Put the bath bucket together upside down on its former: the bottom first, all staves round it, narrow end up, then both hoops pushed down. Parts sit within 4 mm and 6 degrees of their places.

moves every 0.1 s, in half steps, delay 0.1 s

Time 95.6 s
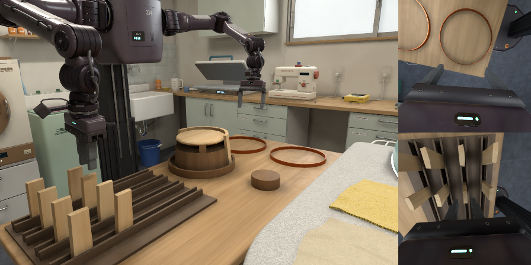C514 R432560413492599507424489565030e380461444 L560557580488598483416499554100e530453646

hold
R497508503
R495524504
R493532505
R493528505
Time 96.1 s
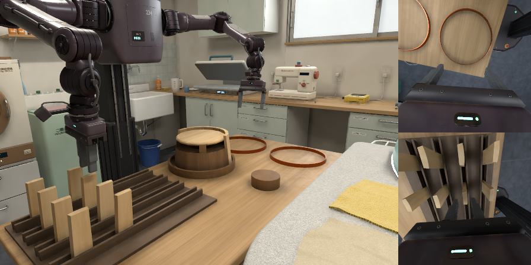C514 R431563413492599507424489565030e381462444 L560557580488598483416500554100e530453646

R496520506
R498510505
R499504503
hold
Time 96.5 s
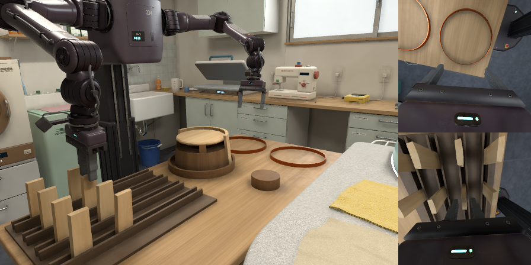C514 R431568414492599507424489565030e381463444 L560557580488598483416499554100e530453646

hold
R499498503498500501470
hold
hold
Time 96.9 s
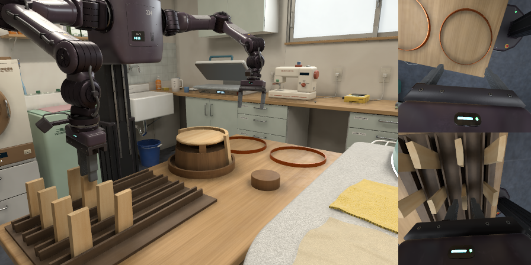C514 R431568414492599507424489565030e381463444 L560557580488598483416499554100e530453646

hold
hold
hold
hold
hold
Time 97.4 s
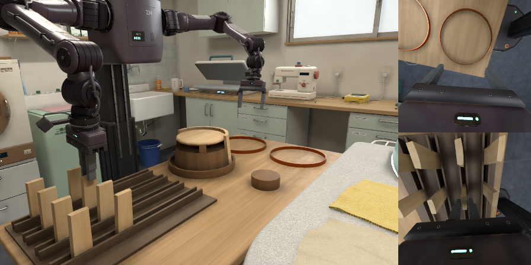C514 R431568414492599506425489565017e381463444 L560557580488598483416499554100e530453646

hold
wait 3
R498468501
R502438506500496500500
R516434524500476500500
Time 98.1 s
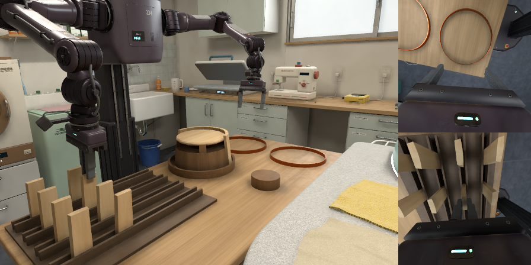C514 R431566414492599506424490565011e380462444 L560557580488598483416499554100e530453646

R535446542500454500500e509484496
R556468551500436500500e538488488
R574490557501424502500
R582500556501418502500
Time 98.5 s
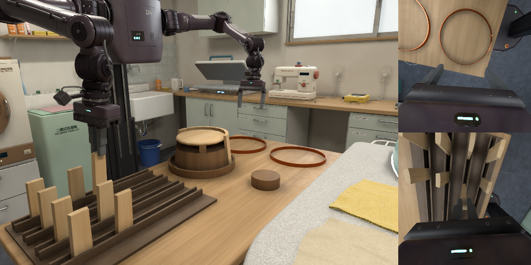C514 R438554422491599503408490538011e381459444 L560557580488598483416500554100e530453645

R584500556500418500500
R583500554499418498500e576486492
R581500555501418497500e582482496
R583496554500418500500e586490501
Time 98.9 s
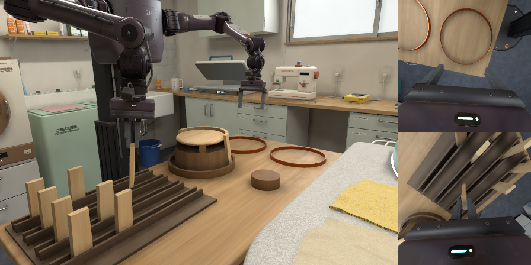C514 R455555432489599498402489483011e396458441 L561557580488598483416499554100e529453646

R585500553500418500500e588496507
R587500552500418500500
R585500553502418499500
R583500554501418497500
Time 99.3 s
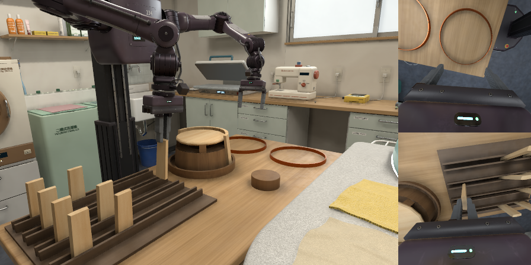C514 R477555445493599491438489423011e415456443 L561557580488598482416500554100e529453646

R583500554499418498500
R583500554500418500500
R585500555500418500500
R584500558499418498500
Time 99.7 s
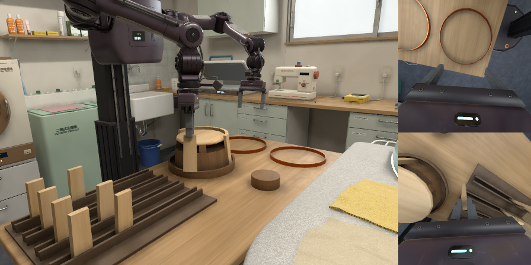C514 R496555457499599489496489401011e431455448 L560557580488598482416499554100e529453646

R582502563501418497500
R574510575502422499500
R563516585500430500500
R543516573499448498500
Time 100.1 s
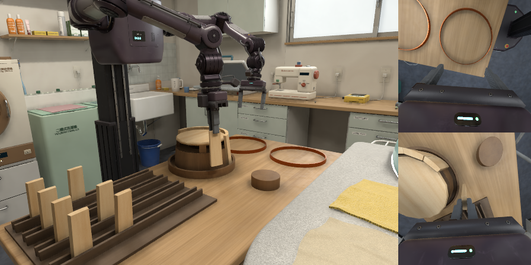C514 R515557472506599491555490417011e447455458 L561557580488598482416499554100e529453646

R524512551499468498500
R507506525500486500500
hold
hold
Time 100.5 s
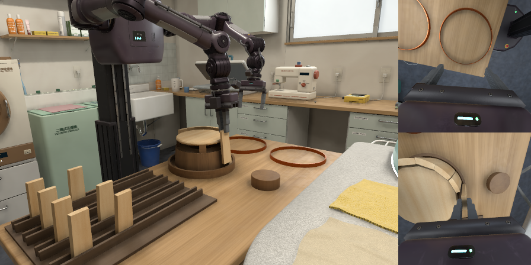C514 R522560484508599493576489435011e454456465 L561557581488598482416499554100e529453646

hold
hold
hold
R496498500
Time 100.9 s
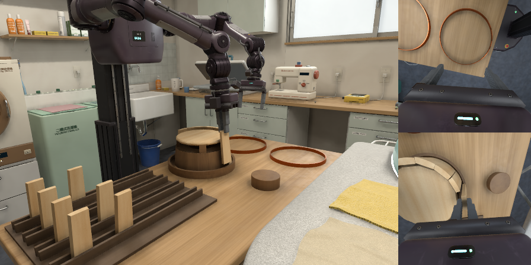C514 R522560484508599493575489435011e454456465 L561557580488598482416500554100e529453646

R495498498
hold
hold
hold
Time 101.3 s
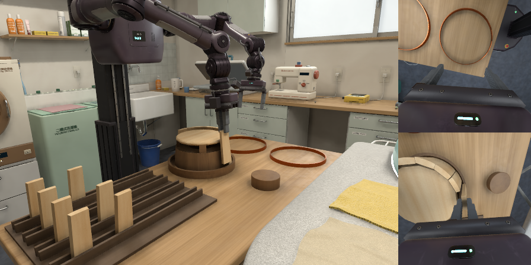C514 R521560484508599493575489435011e454456465 L561557580488598482416499554100e529453646

R490504506
R485510510502498499500
R488516507
R493520503
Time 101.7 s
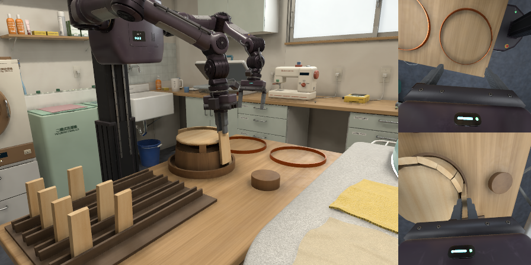C514 R520561485508599493576490435011e453457464 L561557581488598482416499554100e529453646

R495520504
R497516503
R498510501
R496504500499500498510
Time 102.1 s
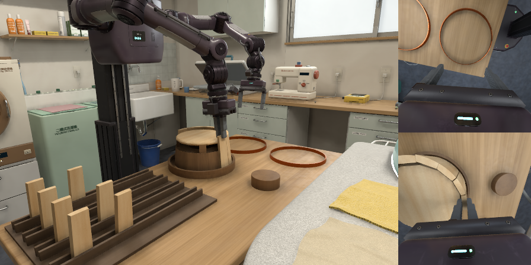C514 R520565486508599494576490436011e454459465 L561557580488598482416499554100e529453646

R496500500499500498508
hold
hold
hold
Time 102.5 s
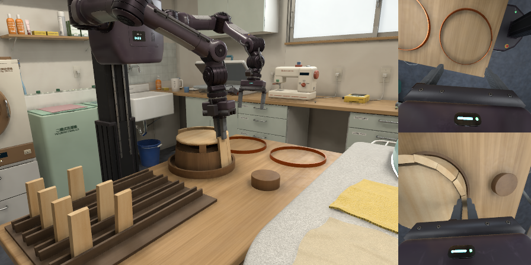C514 R520566486509599493576489436011e454460465 L561557580488598482416499554100e529453646

hold
hold
hold
R489472500500506500500
R480450499500514500511
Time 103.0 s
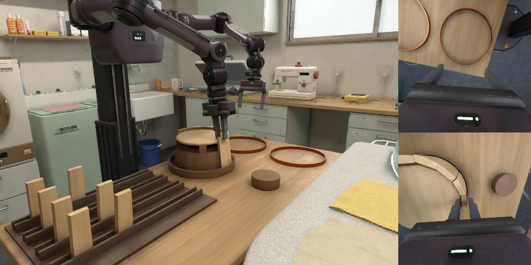C514 R520566486509599493576489436019e454460465 L561557580488598482416499554100e529453646

R459458488500542500500
R433478476501572502500
R424490469500584500500
R424494469500586500500
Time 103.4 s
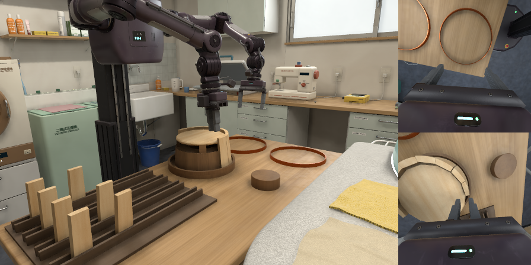C514 R511558483506599491552489415019e448457459 L561557581488598482416499554100e529453646

R423494472501586502500
R425494471500586500500e460494475
R425496471500586500500e458482475
R423496472500586500500e456480476
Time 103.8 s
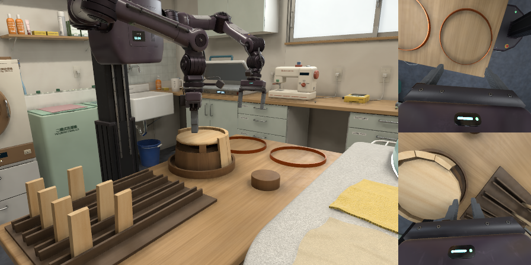C514 R497557477500599490497490401030e436458451 L561557580488598482416499554100e529453646

R423498472501586502500e450490476
R425500473501586502500e445502478 Le504500494
R423504474501586502500e438512479
R425502473500586500500e433510481
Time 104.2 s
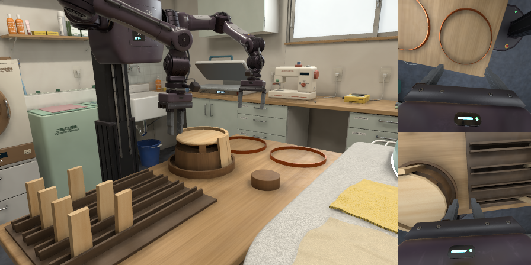C514 R478557470493599493430490429030e424456445 L560557581488598482416499554100e530453646

R425502473500586500500e430508484
R425504473500586500500
R426506475500584500500
R426506475501584502500
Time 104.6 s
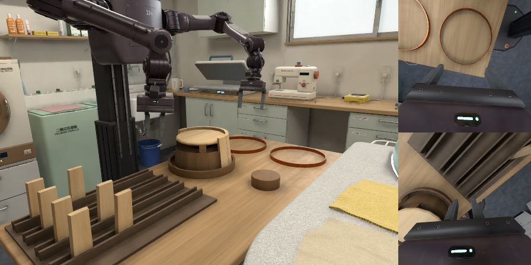C514 R462557464490599499401490488030e407458442 L560557580488598483416499554100e529453646

R428506474501584502500
R433504476500580500500
R448504481500562500500
R465504488500540500500
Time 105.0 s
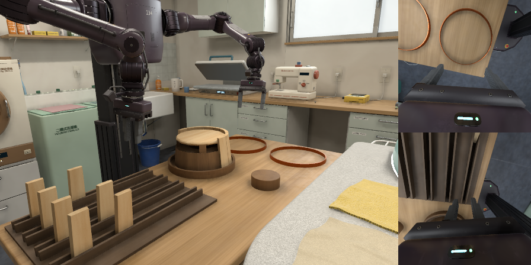C514 R447559459491599506414489549030e387460442 L560557580488598482416500554100e530453646

R483500494500520500500
hold
hold
hold
